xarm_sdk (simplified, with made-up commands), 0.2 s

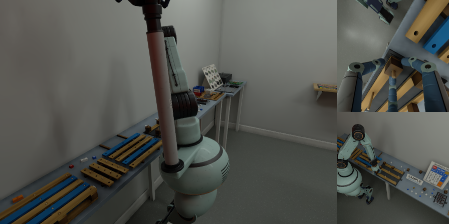R 187 -229 835, 2 -1 -100, 100 0 2, 43, tips 0 -28 146, 27 15 146, -26 14 146. Base. Camera -400 737 1433, 49 -79 -37, -86 -52 -2
arm.set_servo_cartesian([187.0, -228.6, 835.4, 178.7, 0.4, 90.1])
arm.set_gripper_position(256)
arm.move_thumb(0.0, -28.0, 145.6)
arm.move_index(26.6, 15.0, 146.0)
arm.move_middle(-25.8, 14.4, 145.8)
base.move(0.0, 0.0, 0.0)

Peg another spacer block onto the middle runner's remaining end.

arm.set_servo_cartesian([187.0, -228.7, 835.6, 178.7, 0.4, 90.1])
arm.set_gripper_position(269)
arm.move_thumb(0.0, -30.0, 146.4)
arm.move_index(26.4, 15.3, 146.8)
arm.move_middle(-26.3, 15.5, 146.7)
base.move(-0.2, -0.1, 0.0)
